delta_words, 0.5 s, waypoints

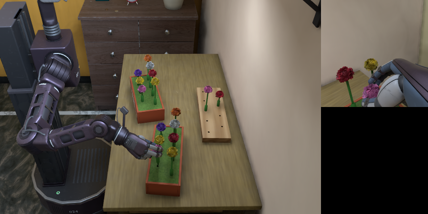R -9 806 722, 70 64 32, 52 -17 -84, 29, tips 13 17 105, 20 56 106, 6 60 106, -8 35 51, -18 34 46. Base. Camera 965, 0 65 76, 100 0 0

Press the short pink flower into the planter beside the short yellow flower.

R left 2 down 8 near 2 close 15t500506499i499498499m500498499r500500500l500500500 B500500500
